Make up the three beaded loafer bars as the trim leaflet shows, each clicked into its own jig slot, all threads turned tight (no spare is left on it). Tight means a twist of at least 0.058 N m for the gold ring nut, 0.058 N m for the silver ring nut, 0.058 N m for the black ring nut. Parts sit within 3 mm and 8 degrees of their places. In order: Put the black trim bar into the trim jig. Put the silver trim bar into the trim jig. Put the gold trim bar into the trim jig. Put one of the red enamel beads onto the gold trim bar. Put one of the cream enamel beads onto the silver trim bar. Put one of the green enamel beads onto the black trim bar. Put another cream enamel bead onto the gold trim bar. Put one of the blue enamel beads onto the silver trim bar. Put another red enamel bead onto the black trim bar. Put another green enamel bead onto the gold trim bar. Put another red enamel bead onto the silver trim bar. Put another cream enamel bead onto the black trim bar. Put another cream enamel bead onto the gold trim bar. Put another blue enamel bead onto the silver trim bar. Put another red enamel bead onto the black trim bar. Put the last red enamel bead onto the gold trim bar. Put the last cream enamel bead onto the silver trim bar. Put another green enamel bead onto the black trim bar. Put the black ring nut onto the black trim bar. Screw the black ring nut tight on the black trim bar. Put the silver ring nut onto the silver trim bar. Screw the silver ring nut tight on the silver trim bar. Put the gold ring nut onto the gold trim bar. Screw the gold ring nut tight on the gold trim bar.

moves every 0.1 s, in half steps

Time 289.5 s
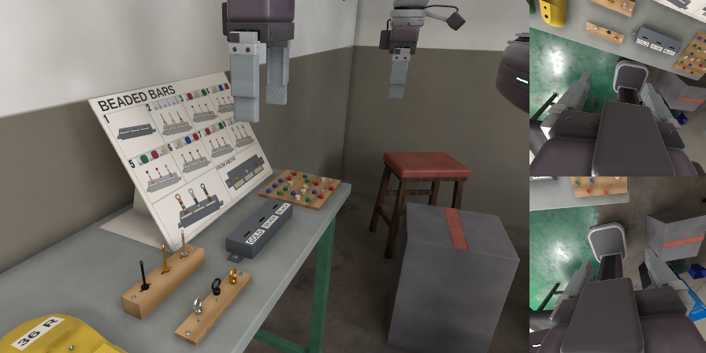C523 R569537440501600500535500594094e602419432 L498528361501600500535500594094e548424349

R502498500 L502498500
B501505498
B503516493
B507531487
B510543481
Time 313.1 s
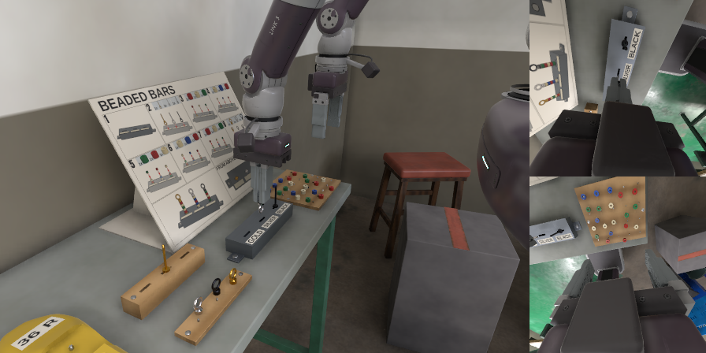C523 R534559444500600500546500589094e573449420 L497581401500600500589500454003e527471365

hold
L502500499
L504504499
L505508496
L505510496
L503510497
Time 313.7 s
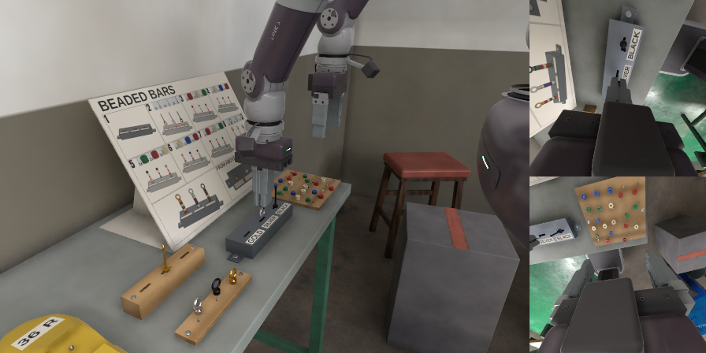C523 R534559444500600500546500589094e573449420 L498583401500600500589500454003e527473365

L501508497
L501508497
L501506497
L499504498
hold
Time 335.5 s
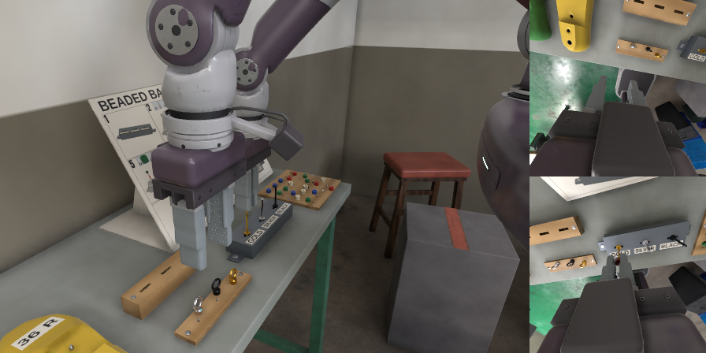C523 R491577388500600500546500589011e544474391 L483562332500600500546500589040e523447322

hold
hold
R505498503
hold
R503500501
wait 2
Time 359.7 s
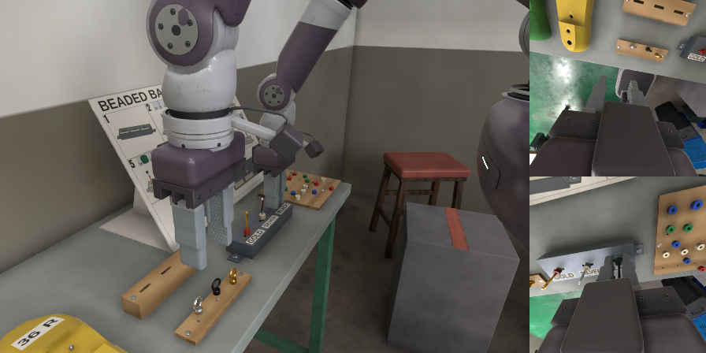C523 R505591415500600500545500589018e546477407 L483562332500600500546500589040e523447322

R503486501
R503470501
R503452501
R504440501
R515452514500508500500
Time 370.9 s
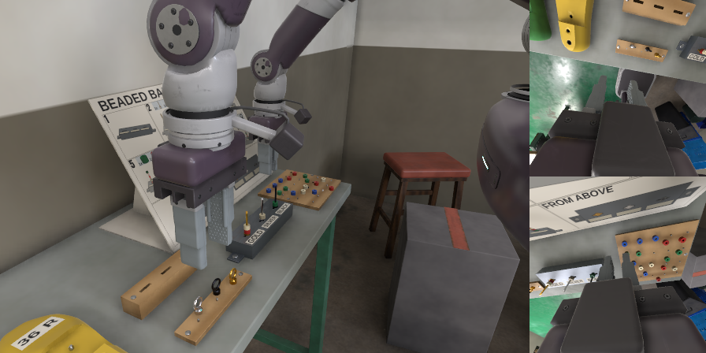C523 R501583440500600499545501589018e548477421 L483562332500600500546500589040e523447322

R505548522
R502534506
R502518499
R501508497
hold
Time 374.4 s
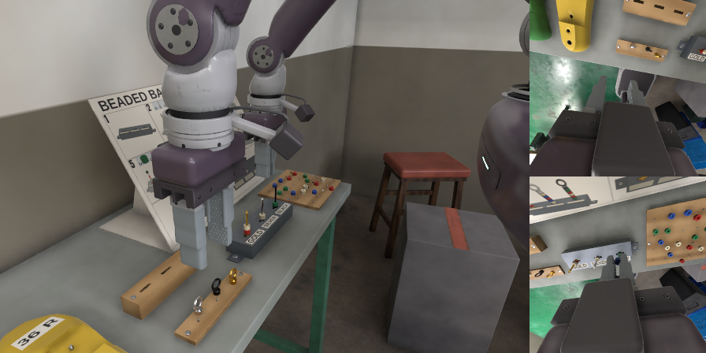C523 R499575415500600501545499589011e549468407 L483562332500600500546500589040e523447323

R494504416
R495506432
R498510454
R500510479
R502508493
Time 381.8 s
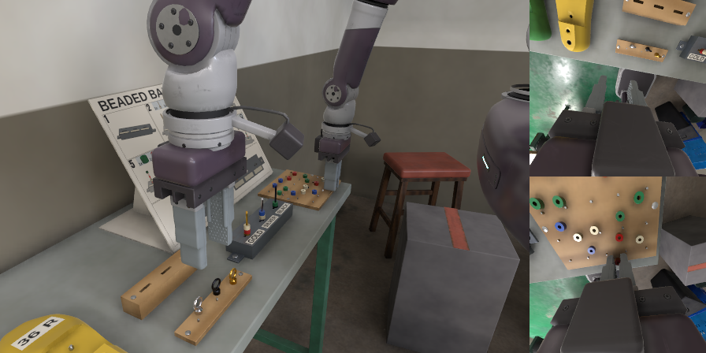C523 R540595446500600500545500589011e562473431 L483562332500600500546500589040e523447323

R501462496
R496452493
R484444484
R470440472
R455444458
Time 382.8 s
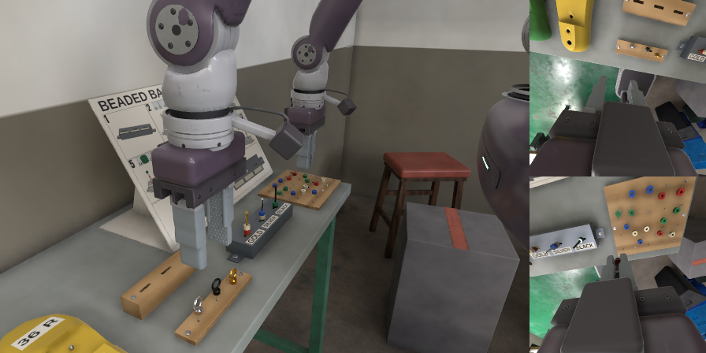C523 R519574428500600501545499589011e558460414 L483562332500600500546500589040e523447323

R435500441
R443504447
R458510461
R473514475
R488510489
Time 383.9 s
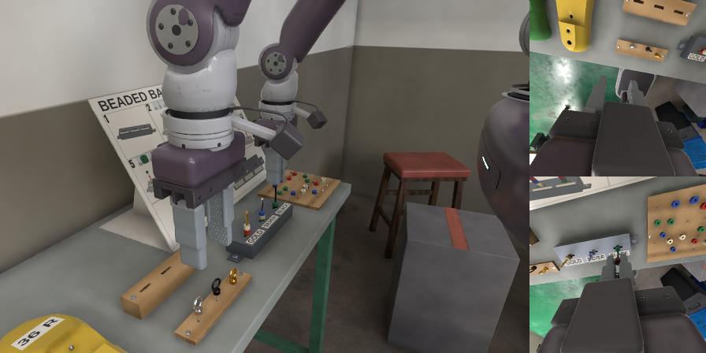C523 R505577415500600500545500589011e550467406 L483562332500600500546500589040e523447322

R503510501
R503508501
R502506499
R502506499
R502506499
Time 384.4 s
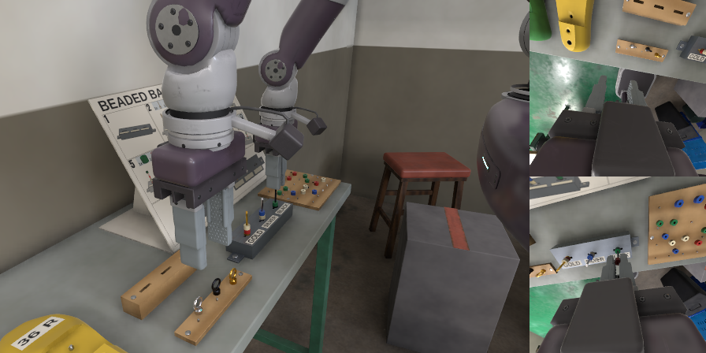C523 R505580415500600500545500589011e549469407 L483562332500600500546500589040e523447322

R503504501
R503504501
R502504499
hold
hold
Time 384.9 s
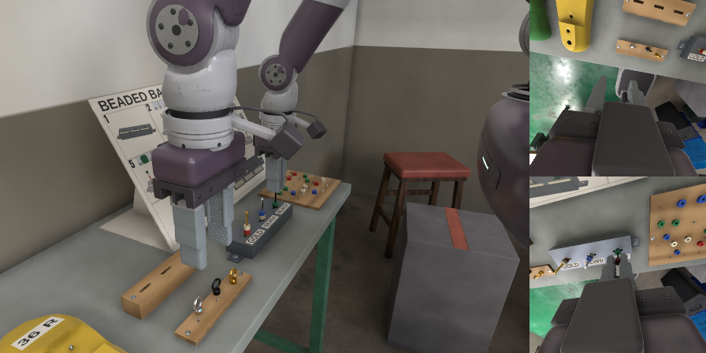C523 R505582415500600500545500589011e549470407 L483562332500600500546500589040e523447322

hold
R503506501
R503518501
R503528501
R502532499
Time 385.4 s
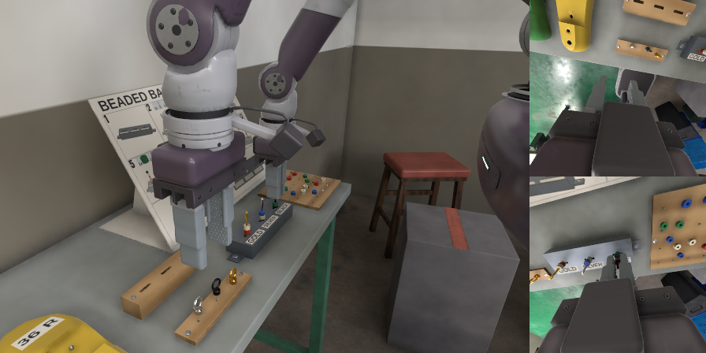C523 R505586415500600500545500589011e547473407 L483562332500600500546500589040e523447322

R502524499
R502512499
hold
hold
hold
R502498499
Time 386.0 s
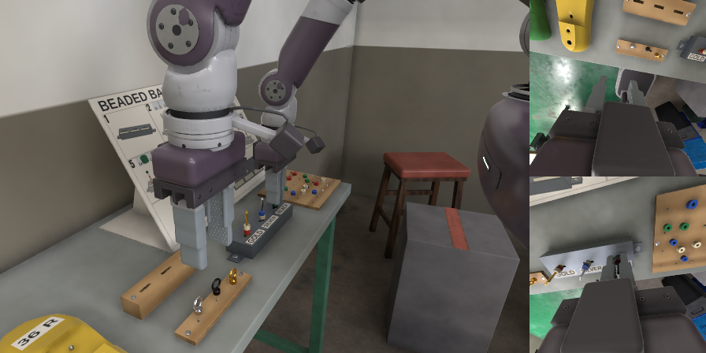C523 R505589415500600500545500589011e547475407 L483562332500600500546500589040e523447323

hold
hold
hold
R503500501500500500510
R501500502500500500507
hold
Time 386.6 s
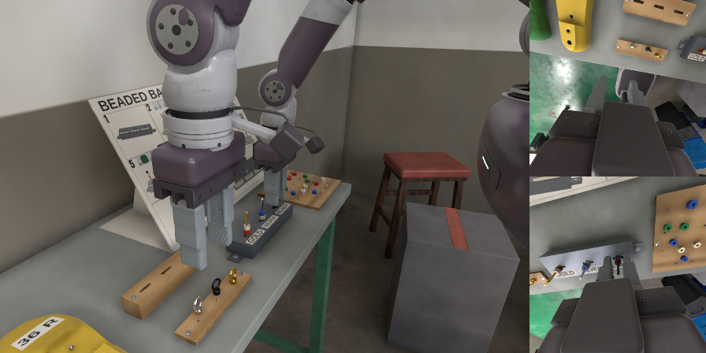C523 R505589415500600500545500589020e546476407 L483562332500600500546500589040e523447322

R502498499
R504496499
R504488499
R504476501
R504460501
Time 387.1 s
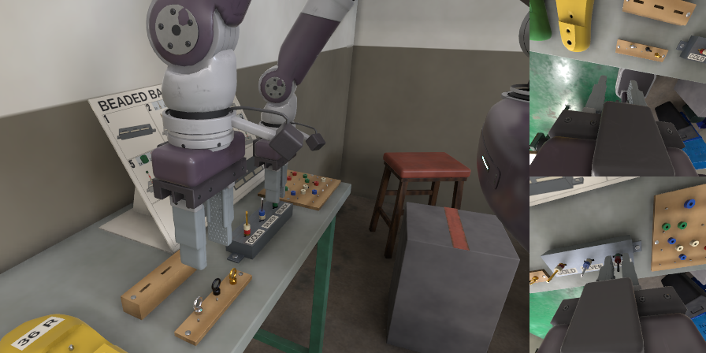C523 R505586415500600500545500589018e547473407 L483562332500600500546500589040e523447322

R504450501
R504460513500502500500
R505476530
R507492548500504500500
R510498564
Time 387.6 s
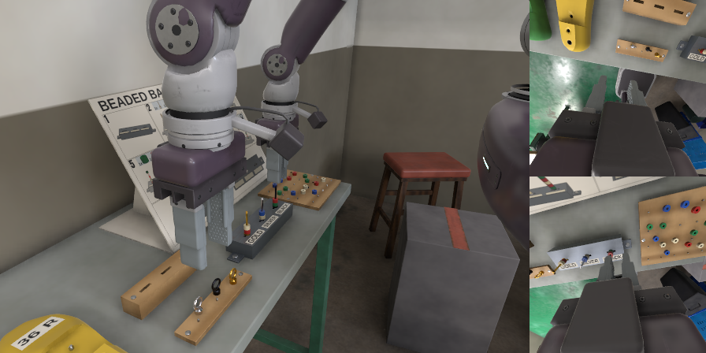C523 R506578421500600500547500588018e551468410 L483562332500600500546500589040e523447323

R512510572500504500500
R514520575500506500500
R511536562502506499500
R508548544502506499500
R504544526
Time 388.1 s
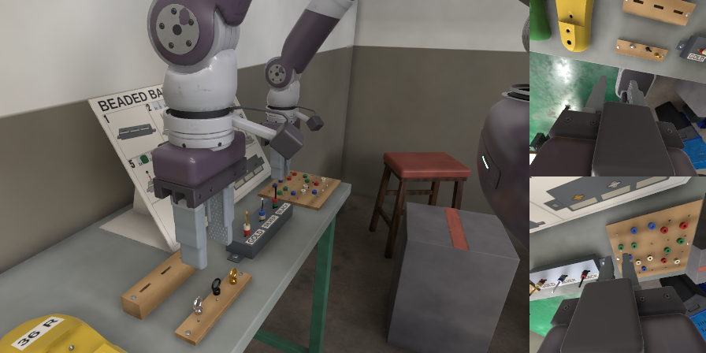C523 R508586438500600500551500586018e550475421 L483562332500600500546500589040e523447322

R503534510501504502500
R503522501
R502510499
hold
R502500499
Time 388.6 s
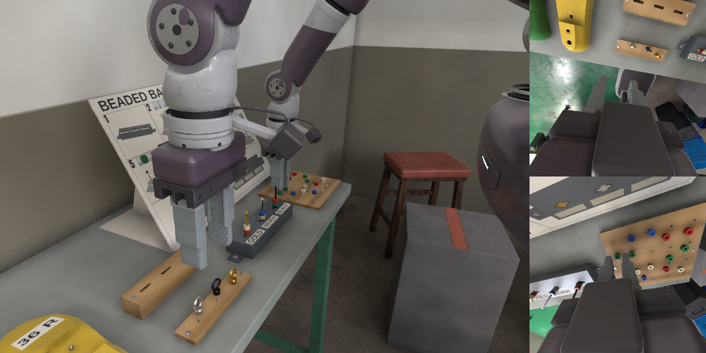C523 R508592440500600500553500585018e549480422 L483562332500600500546500589040e523447322

hold
hold
R502512499
R502524499500502500500
R500522500
R500512500
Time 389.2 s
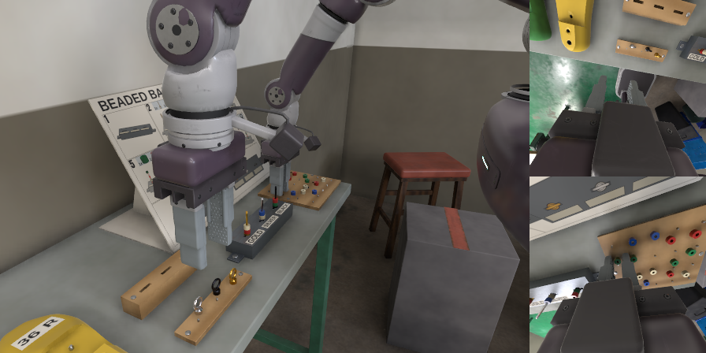C523 R508596440500600500553500585018e548483423 L483562332500600500546500589040e523447322

hold
hold
hold
R502498499500500500482
hold
hold
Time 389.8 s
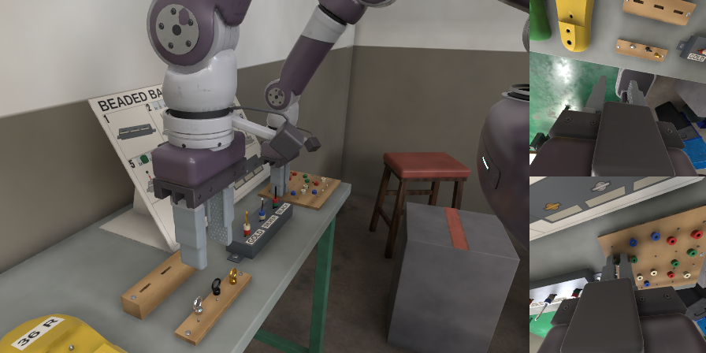C523 R508596440500600500553500585011e548484423 L483562332500600500546500589040e523447322

hold
R502492499
R502480499
R502466499
R503456497500498500500
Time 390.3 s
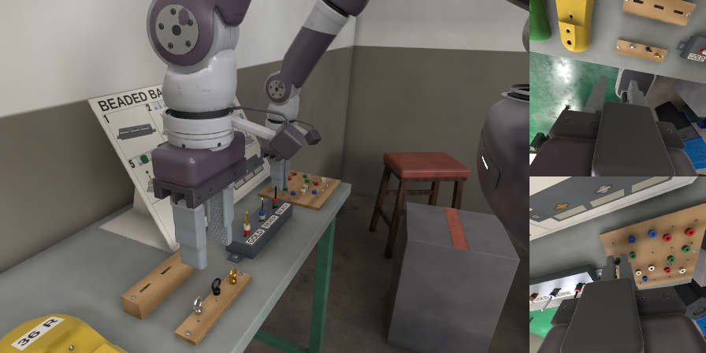C523 R508591440500600500553500585011e549480422 L483562332500600500546500589040e523447322

R501446491
R497434484499498498500
R490430468499498498500
R484440444500496500500
R479460427
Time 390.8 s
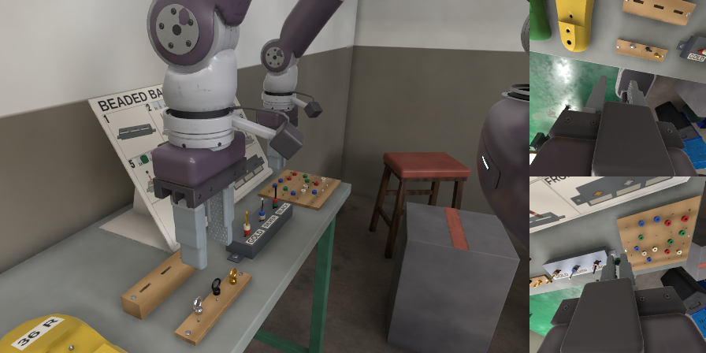C523 R505575430499600501551500586011e552468416 L483562332500600500546500589040e523447322

R473482416499496498500
R472496410
R472502410498496501500
R472502412
R472500412498496501500
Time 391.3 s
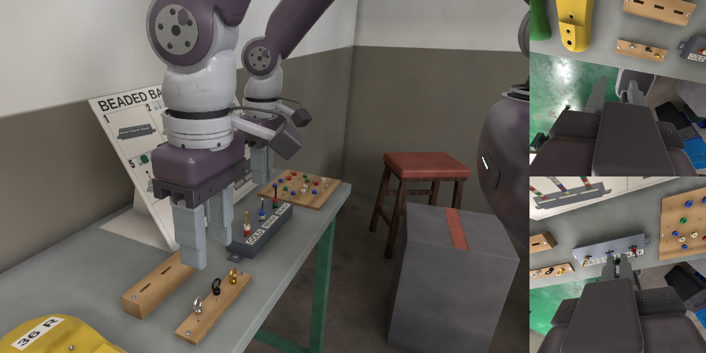C523 R497574406501600501548499588011e548468402 L483562332500600500546500589040e523447323

R473502416
R475504422499498503500
R480506437499498503500
R485508454498496501500
R494510475
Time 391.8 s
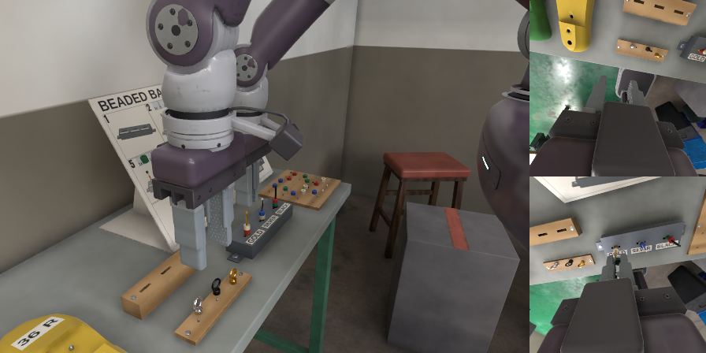C523 R491576389501600500545500589011e544473392 L483562332500600500546500589040e523447323

R499508490
hold
R503500501
hold
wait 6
R505502503
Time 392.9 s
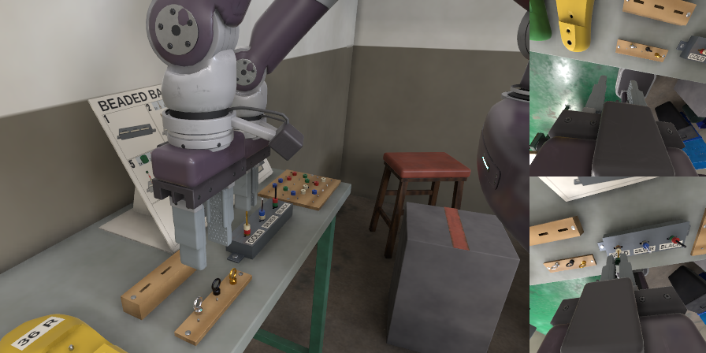C523 R491577388500600500546500589011e544474391 L483562332500600500546500589040e523447322

R505506503
R504508501
R503508501501500502500
R503506501
R503506501
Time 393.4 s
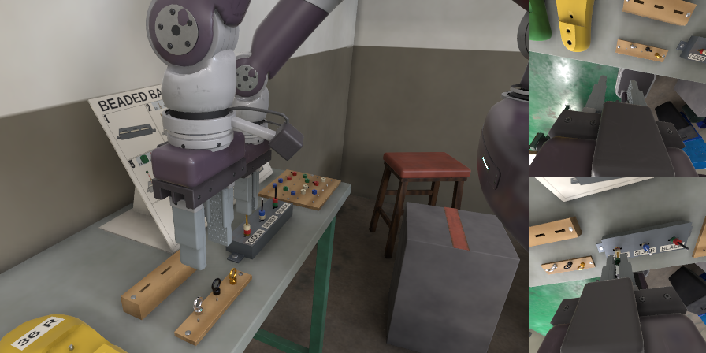C523 R491580389500600500546500589011e543475391 L483562332500600500546500589040e523447322

R503506501
R503504501
R503504501
R503508501
hold
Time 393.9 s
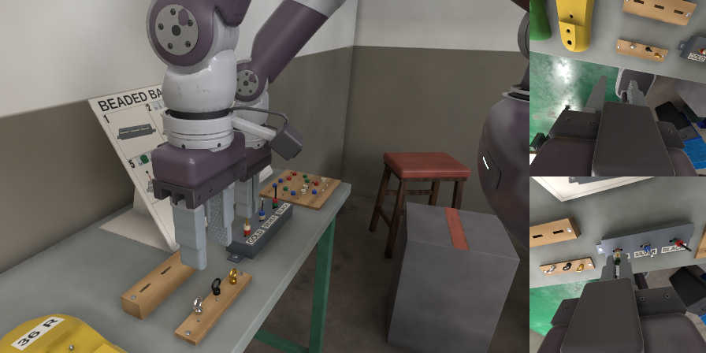C523 R491582389500600500546500589011e543477391 L483562332500600500546500589040e523447323

hold
hold
R504504501
R503512501
R503520501
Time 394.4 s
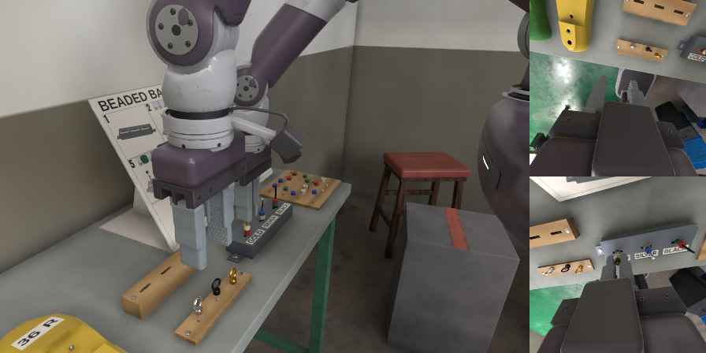C523 R491584389500600500546500589011e543478391 L483562332500600500546500589040e523447323

R503522501
R503516501
R503508501
hold
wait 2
R503498501
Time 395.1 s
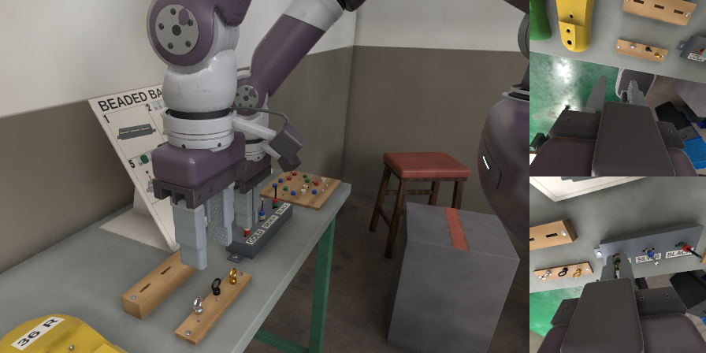C523 R491587389500600500546500589011e542481391 L483562332500600500546500589040e523447323

hold
hold
hold
R503498501500500500510
R503498501500500500507
hold
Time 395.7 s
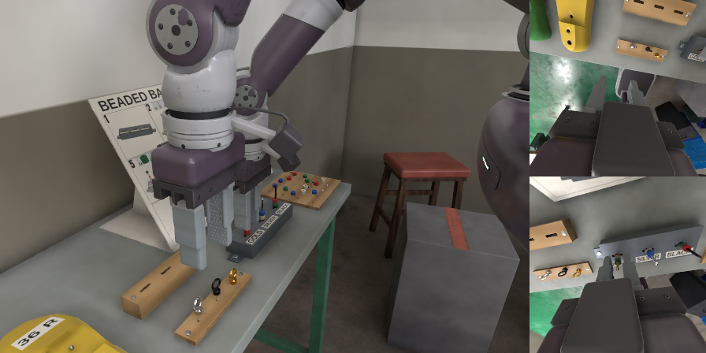C523 R491587389500600500546500589018e542481391 L483562332500600500546500589040e523447323

hold
R502494499
R502486499
R504474501
R504464501
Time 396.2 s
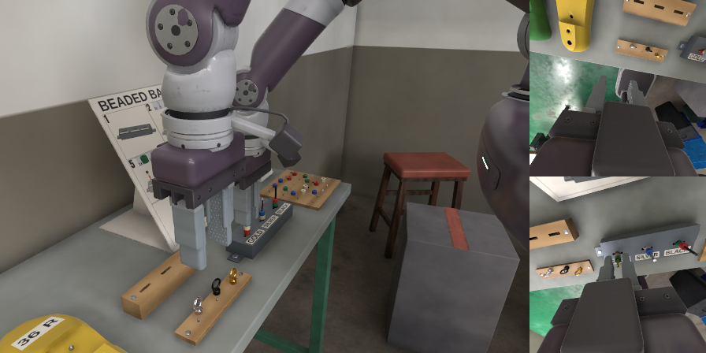C523 R491584389500600500546500589018e542478391 L483562332500600500546500589040e523447322

R506458506
R512460517500502500500
R524472534500506500500
R539486557500508500500
R548494573499508498500
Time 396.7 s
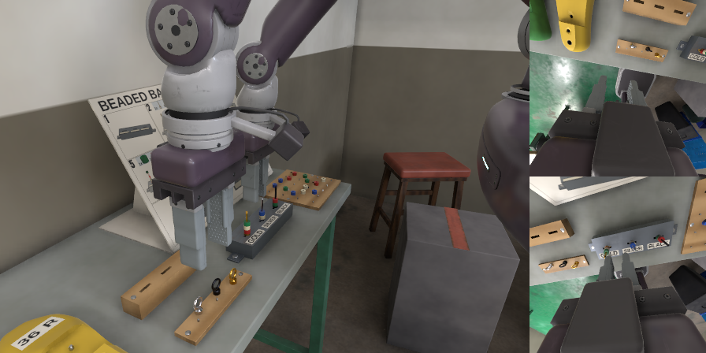C523 R496576396499600500549500587018e547469395 L483562332500600500546500589040e523447323

R554498584499510498500
R556498585502510499500
R556498585502510499500
R557500587502512499500
R558500589502512499500
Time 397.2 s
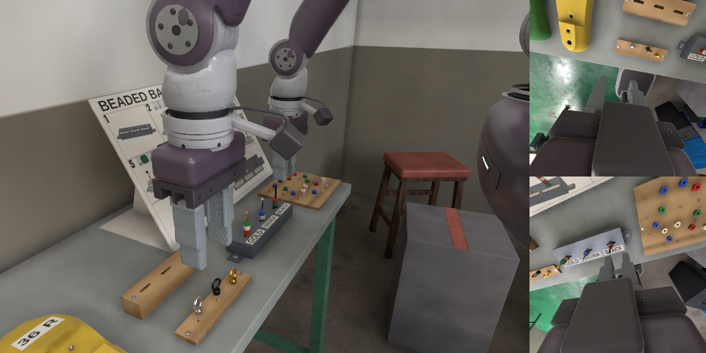C523 R511576419499600500557501582018e553463409 L483562332500600500546500589040e523447322

R558502589502512499500
R557506587502512499500
R557512587501512497500
R554520584499512498500
R550530578500512500500
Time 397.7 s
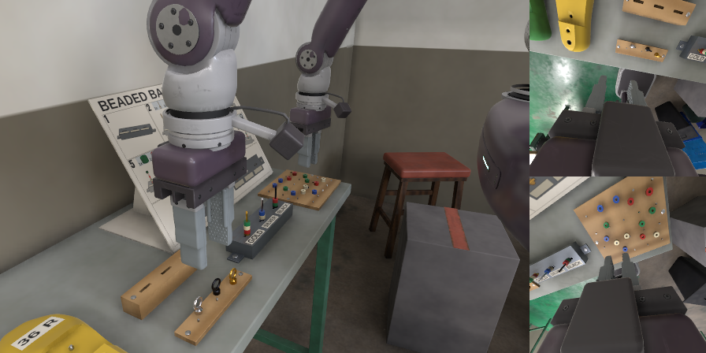C523 R525578443500600499566501575018e560463424 L483562332500600500546500589040e523447322

R544542566502510499500
R532550547502508499500
R517546526502508499500
R507536510502508499500
R503520501
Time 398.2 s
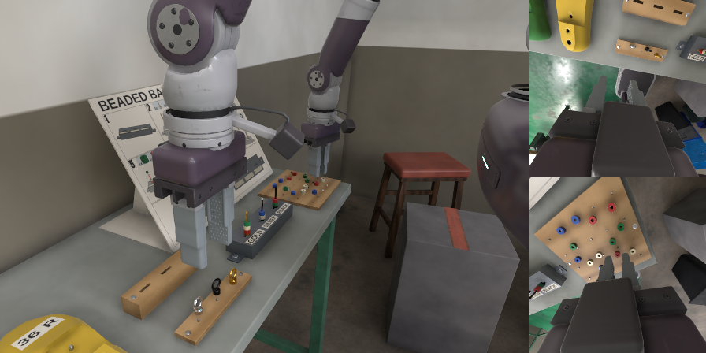C523 R532590454500600499572500569018e561472433 L483562332500600500546500589040e523447322

R500508500503502501500
hold
hold
R502498499
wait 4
R501498497
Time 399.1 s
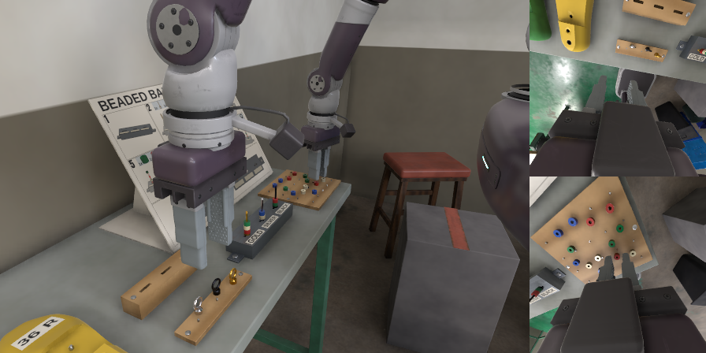C523 R532591454500600500573500568018e561473433 L483562332500600500546500589040e523447322

hold
hold
R499514498500510500500
R499526496500518500500
R499522498500512500500
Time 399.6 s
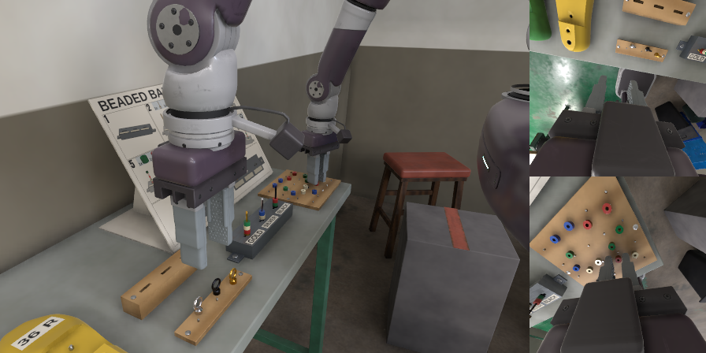C523 R532595453500600500578500562018e559476434 L483562332500600500546500589040e523447322

R500512500
hold
hold
hold
R502498499500500500482
hold
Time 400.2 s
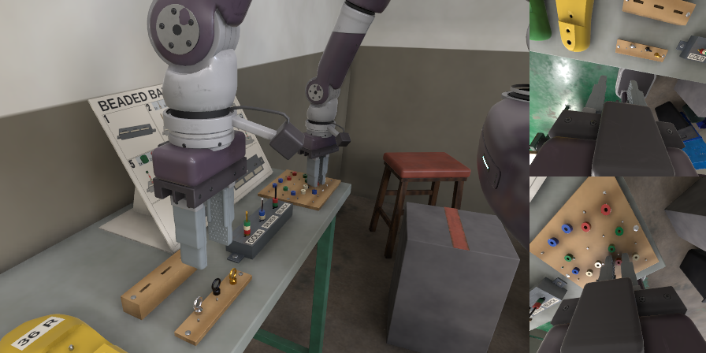C523 R532596453500600500579500562011e559477434 L483562332500600500546500589040e523447322

hold
hold
R502492499
R502480499
R501466497
R498454494500496500500
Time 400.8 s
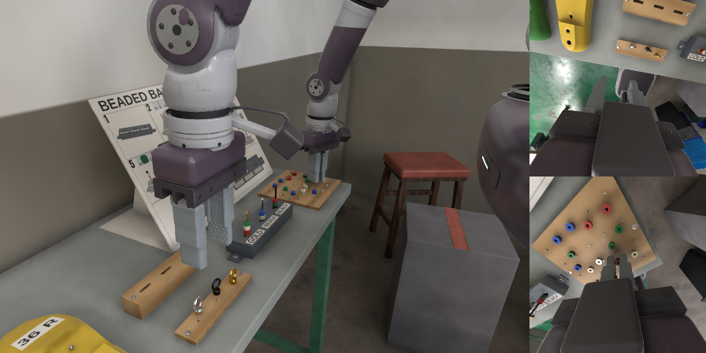C523 R532592453500600500579500562011e560474433 L483562332500600500546500589040e523447322

R493446483500492500500
R482438470500488500500
R470440453500486500500
R460450435499486498500
R453464425497486499500
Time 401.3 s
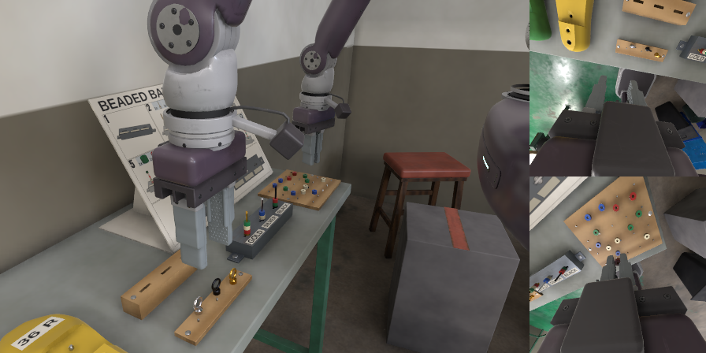C523 R525577443500600501571499570011e560463423 L483562332500600500545500589040e523447323

R447476418498484501500
R446486416498482501500
R449494418498482501500
R447498418499484503500
R446500416498484501500
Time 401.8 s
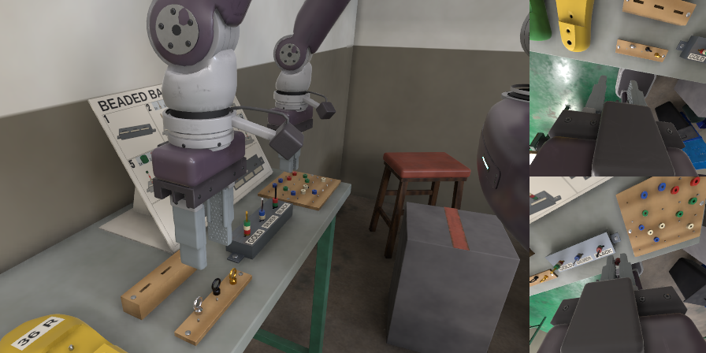C523 R511574421500600501560499580011e554463409 L483562332500600500546500589040e523447323

R447502420498484501500
R451506425499484503500
R462508439499486503500
R473510456498488501500
R485510473500490500500
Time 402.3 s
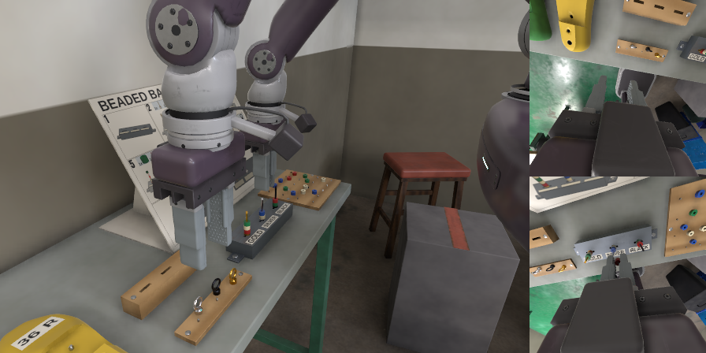C523 R499576403501600500548499588011e547469399 L483562332500600500546500589040e523447323

R495508491501494502500
R501506497
hold
R503498501
hold
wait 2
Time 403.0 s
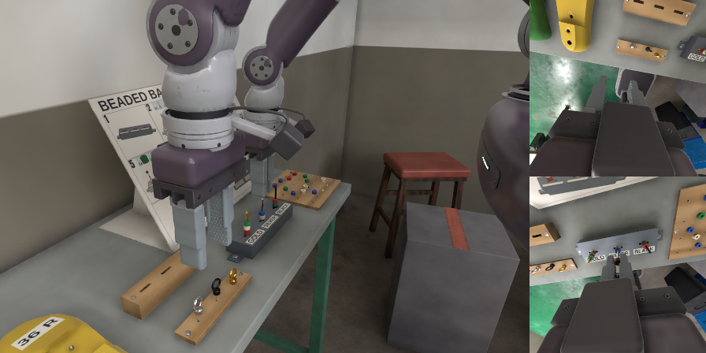C523 R498577402500600501546500589011e547470398 L483562332500600500546500589040e523447322

hold
R503498501
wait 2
R504502501
R504508501
R503510501
R502508499
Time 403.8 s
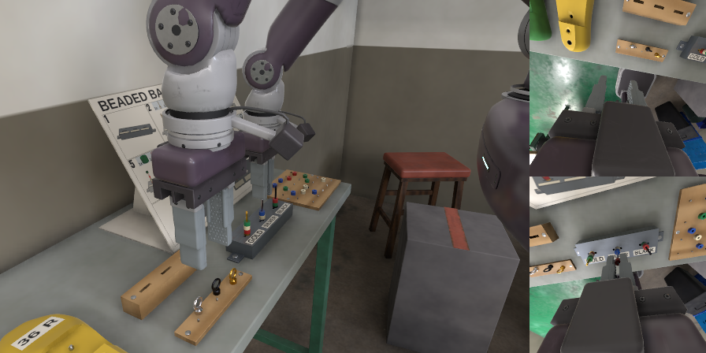C523 R498579402500600501546500589011e546471399 L483562332500600500546500589040e523447322

R502506499
R503506501
R503504501
R502504499
R502504499
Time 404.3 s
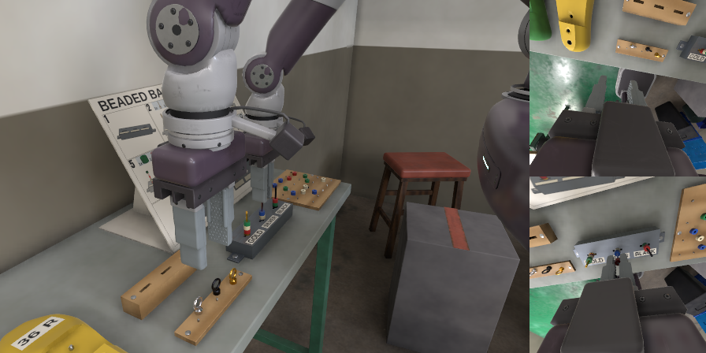C523 R498580402500600501546499589011e546472399 L483562332500600500546500589040e523447322

R503506501
R503508501
hold
hold
hold
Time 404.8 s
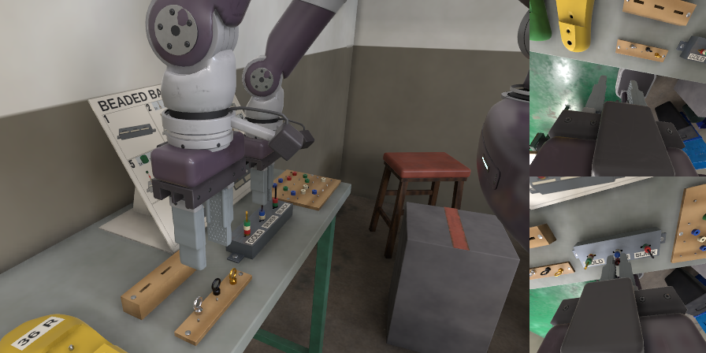C523 R498582402500600500546500589011e545473399 L483562332500600500546500589040e523447323

R504504499
R502512499
R503520501
R503522501
R502514499
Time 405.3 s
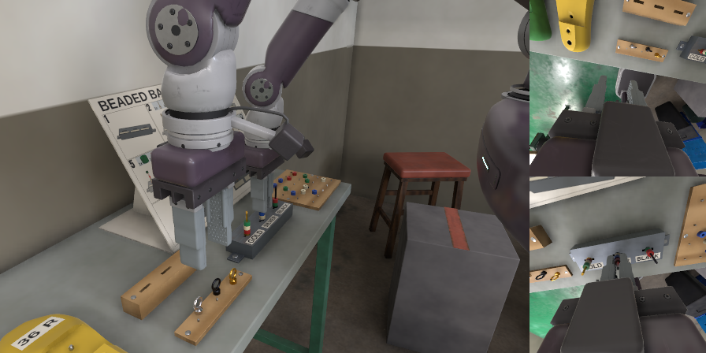C523 R498586402500600500546499589011e544476399 L483562332500600500546500589040e523447322

R502508499
R503502501
hold
hold
R503498501
hold
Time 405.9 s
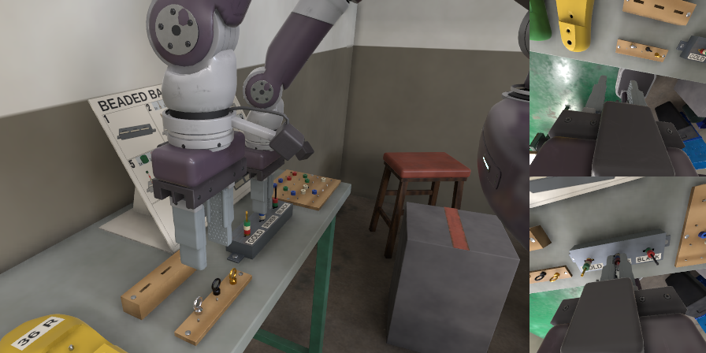C523 R498587402500600500546500589011e544476399 L483562332500600500546500589040e523447323

hold
hold
R502500499500500500510
R502500499500500500507
R502498499
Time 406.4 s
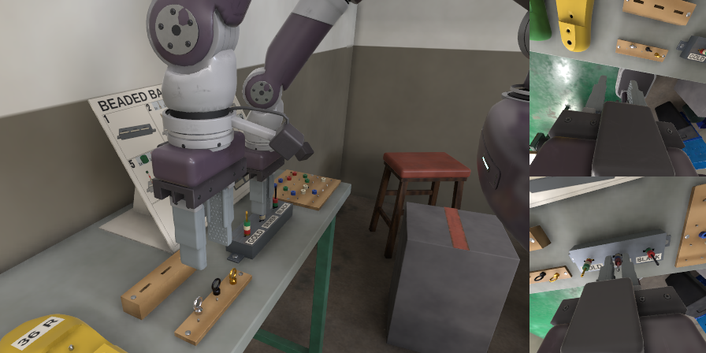C523 R498587402500600501546499589018e544477399 L483562332500600500546500589040e523447322

R503488501
R503478501
R503468501
R504460501
R512460511
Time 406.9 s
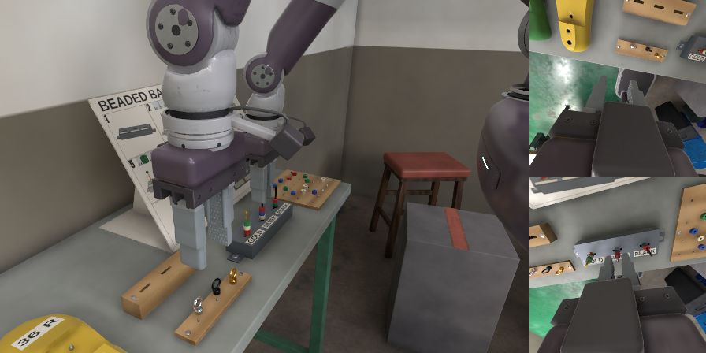C523 R498579402500600501546500589018e546472399 L483562332500600500546500589040e523447322

R519466526
R534478548
R548490566
R557496580
R561500586
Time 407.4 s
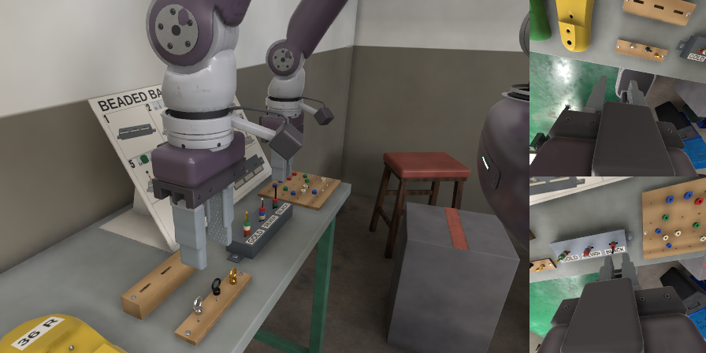C523 R510576418500600500546500589018e552464407 L483562332500600500546500589040e523447322

R564500589
R564502589
R561506587
R562510589
R563516587
